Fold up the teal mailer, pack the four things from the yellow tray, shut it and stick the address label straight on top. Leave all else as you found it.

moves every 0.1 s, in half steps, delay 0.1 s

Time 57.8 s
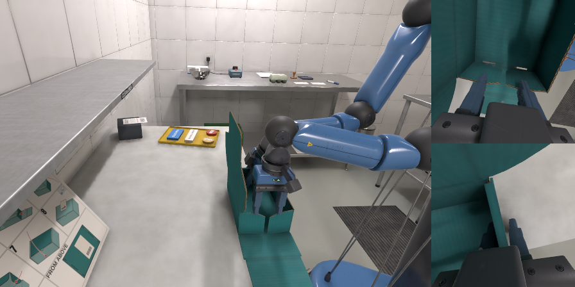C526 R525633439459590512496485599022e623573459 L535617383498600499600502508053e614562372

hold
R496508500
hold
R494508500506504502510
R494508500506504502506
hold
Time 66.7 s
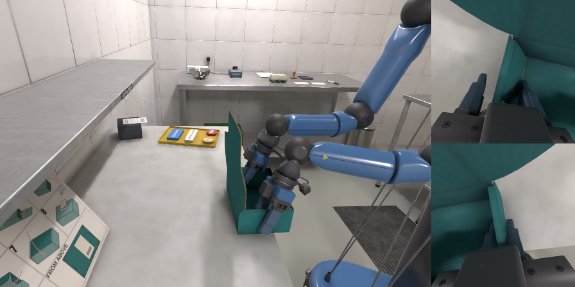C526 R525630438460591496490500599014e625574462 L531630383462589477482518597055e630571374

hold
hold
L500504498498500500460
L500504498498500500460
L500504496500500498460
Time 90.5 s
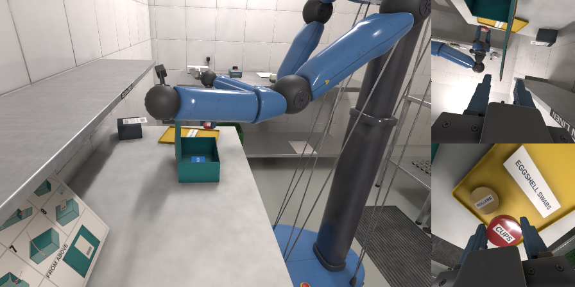C526 R490620541500600500418500558057e569576537 L466564435495536593400500494040e545542405

R477478428500452500500
R479480427498452500500
R477478426498454500500
R477478426500454500500
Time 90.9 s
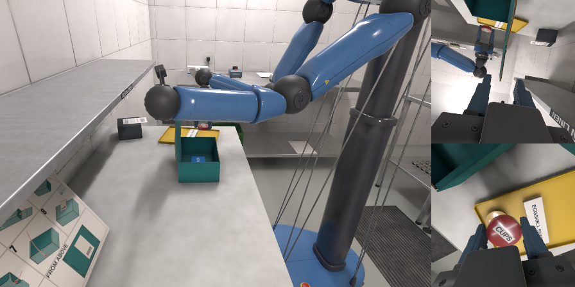C526 R485615524500600500403500524057e563573532 L466564435495536593400500494040e545542405

R480480425500454500500
R487484418500466500500
R495488413500482500500
R502490405498492500500
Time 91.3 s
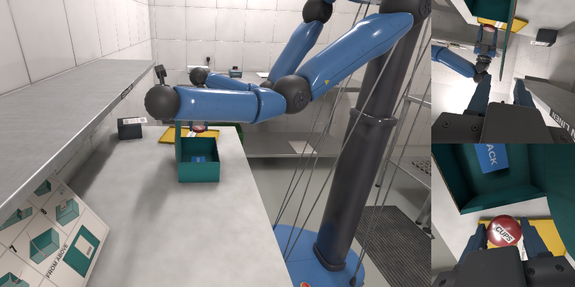C526 R481611506500600501400500495057e557570526 L466564435495536593400500494040e545542405

R505492402
R507496402
R507496400
R509494400
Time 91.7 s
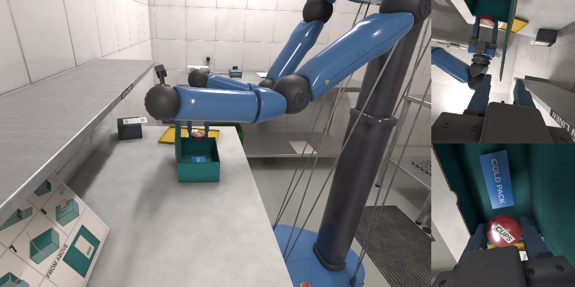C526 R482610485501600501400501493057e554567517 L466564435495536593400500494040e545542405

R509500404
R506528422
R503558444
R502576472
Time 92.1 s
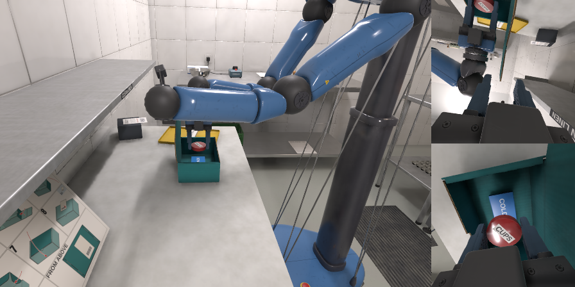C526 R484614465501600501400501493057e552562507 L466564435495536593400500494040e545542405

R501578494
R500566502
R500546502500500502513
R502522502
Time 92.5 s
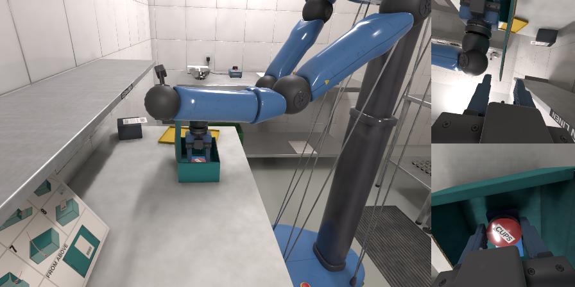C526 R484630463501600500400501493057e551561505 L466564435495536593400500494040e545542405

hold
R500498500
hold
hold
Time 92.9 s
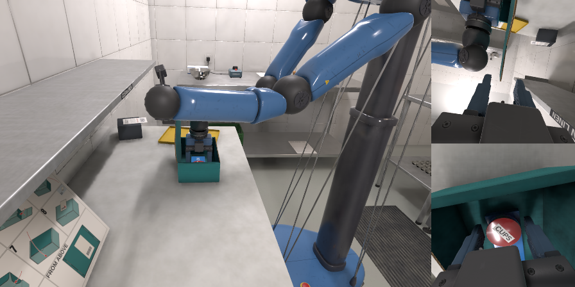C526 R484631463500600500400500493070e551561505 L466564435495536593400500494040e545542405

hold
hold
R500458500
R500416502
R501402510
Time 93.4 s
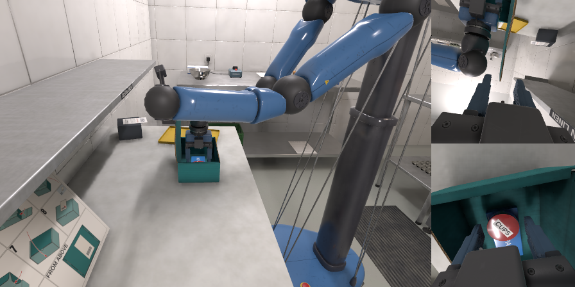C526 R484625463500600500400500493070e551562505 L466564435495536593400500494040e545542405

R501410526
R497442556
R495474584500500498504
R493492598
